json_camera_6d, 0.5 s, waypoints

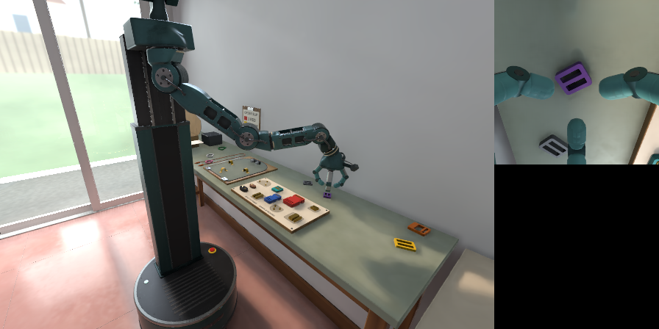R 334 97 921, 0 93 36, -99 4 -13, 45, tips 0 -31 137, 26 15 136, -26 15 136. Base. Camera 463, 0 -93 -36
{"arm": {"position": [0.334, 0.097, 0.921], "rotation": [0.134, 0.358, -0.924, -0.991, 0.044, -0.126], "gripper": 0.045, "thumb": [0.000, -0.031, 0.137], "index": [0.026, 0.015, 0.136], "middle": [-0.026, 0.015, 0.136]}, "base": [0.000, 0.000, 0.000]}

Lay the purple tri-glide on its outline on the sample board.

{"arm": {"position": [0.335, 0.138, 0.937], "rotation": [0.134, 0.353, -0.926, -0.991, 0.050, -0.124], "gripper": 0.045, "thumb": [0.000, -0.031, 0.136], "index": [0.026, 0.016, 0.136], "middle": [-0.026, 0.016, 0.136]}, "base": [0.000, 0.000, 0.000]}
